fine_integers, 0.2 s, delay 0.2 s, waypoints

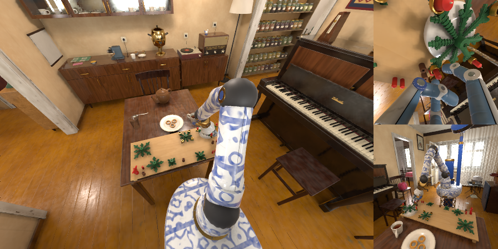R 475 -197 107, 10 -41 -91, 22 -88 42, 34, tips 0 29 103, 20 11 147, -21 11 147. Base. Head -18 47. Camera 16 126 778, 65 -21 -73, -31 -95 0
47506,-19661,10708,26894,3330,703,3362,0,2853,10260,1977,1101,14681,-2051,1099,14685,0,0,0,-3133,8198

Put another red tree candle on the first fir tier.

46861,-18401,11703,26849,3378,813,3333,0,2882,10278,1957,1103,14685,-2035,1078,14698,28,-6,-9,-3135,8194
